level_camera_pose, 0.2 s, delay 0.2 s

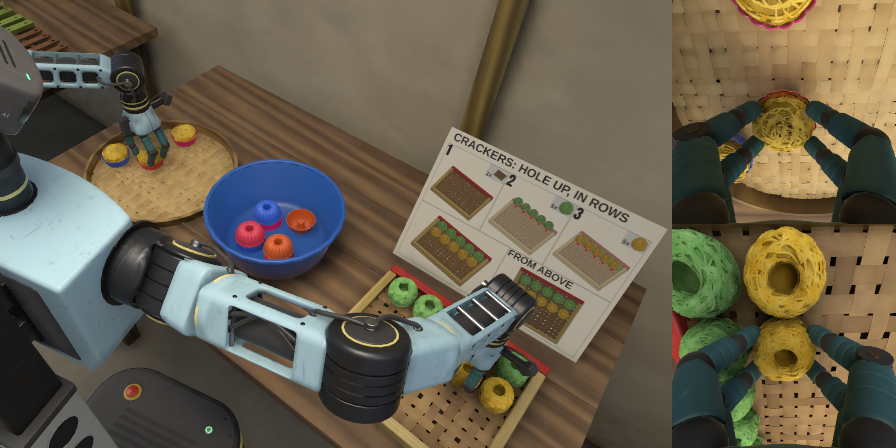R 292 865 423, 0 100 0, -64 0 -77, 37, tips 18 -27 131, 19 27 131, -19 26 131, -19 -26 131. L -396 863 960, 0 100 0, 78 0 -62, 37, tips 19 26 131, 19 -27 131, -19 -27 131, -19 27 131. Base. Camera 908, 5 75 66, 100 -6 0
R573716356500600500436500423037t500500500i500500500m500500500r500500500 L401716490500600500578500438037t500500500i500500500m500500500r500500500 B500500500

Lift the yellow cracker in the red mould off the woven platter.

R573716356500600500436500423038t501499500i500502500m500501500r500499500 L401712490502600499578498438022t500494499i500510498m500511498r500490498
